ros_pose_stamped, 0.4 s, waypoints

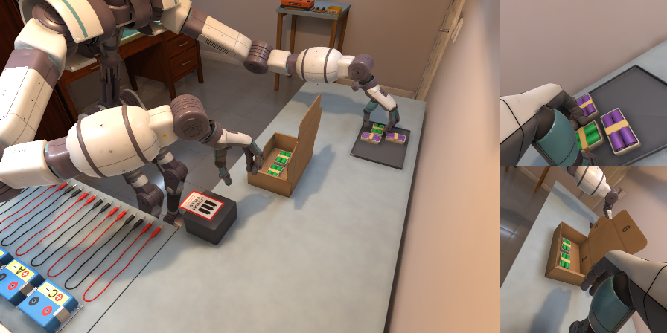R 672 -222 993, 19 -8 -98, 41 91 0, 60, tips 21 18 153, 29 99 155, 6 99 155. L 971 402 878, 0 -1 -100, -100 -6 0, 55, tips 21 -21 153, 30 -96 154, 6 -96 154. Base. Camera 1005 -774 1582, -36 66 -66, 88 47 -1
right_pose: {position: {x: 0.6722, y: -0.2218, z: 0.9927}, orientation: {x: 0.206, y: 0.973, z: -0.021, w: 0.105}}
right_gripper: {position: 0.0603}
right_thumb: {thumb_x: 0.0215, thumb_y: 0.0179, thumb_z: 0.1532}
right_index: {index_x: 0.0294, index_y: 0.0985, index_z: 0.1548}
right_middle: {middle_x: 0.0056, middle_y: 0.0986, middle_z: 0.1548}
left_pose: {position: {x: 0.9714, y: 0.4021, z: 0.8780}, orientation: {x: 0.727, y: -0.686, z: 0.004, w: 0.000}}
left_gripper: {position: 0.0549}
left_thumb: {thumb_x: 0.0212, thumb_y: -0.0207, thumb_z: 0.1531}
left_index: {index_x: 0.0299, index_y: -0.0957, index_z: 0.1544}
left_middle: {middle_x: 0.0056, middle_y: -0.0963, middle_z: 0.1543}
base: {forward: 0.0000, left: 0.0000, turn_left: 0.000}

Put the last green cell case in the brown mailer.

right_pose: {position: {x: 0.6722, y: -0.2217, z: 0.9922}, orientation: {x: 0.206, y: 0.973, z: -0.021, w: 0.104}}
right_gripper: {position: 0.0602}
right_thumb: {thumb_x: 0.0215, thumb_y: 0.0176, thumb_z: 0.1531}
right_index: {index_x: 0.0294, index_y: 0.0983, index_z: 0.1548}
right_middle: {middle_x: 0.0057, middle_y: 0.0983, middle_z: 0.1548}
left_pose: {position: {x: 0.9703, y: 0.4027, z: 0.8714}, orientation: {x: 0.727, y: -0.686, z: 0.003, w: 0.001}}
left_gripper: {position: 0.0551}
left_thumb: {thumb_x: 0.0213, thumb_y: -0.0215, thumb_z: 0.1531}
left_middle: {middle_x: 0.0056, middle_y: -0.0952, middle_z: 0.1544}
base: {forward: 0.0001, left: -0.0001, turn_left: 0.000}
